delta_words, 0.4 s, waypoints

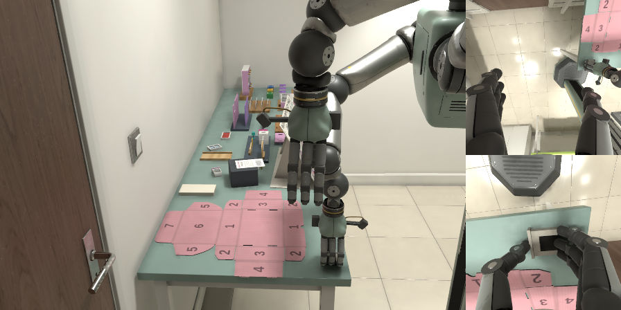R 249 793 1055, 0 100 1, -14 1 -99, 38, tips 0 -30 145, 23 30 147, 0 26 146, -23 30 147. L 126 374 741, 0 100 0, 25 0 97, 126, tips 0 76 145, 23 -74 147, 0 -74 147, -23 -74 147. Base. Camera 814, -2 40 92, 100 5 0

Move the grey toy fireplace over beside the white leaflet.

R right 3 up 51 away 25 cw 3 close 15t500509498i500491498m500498500r500491498 L right 0 tipaway 0 B500500500
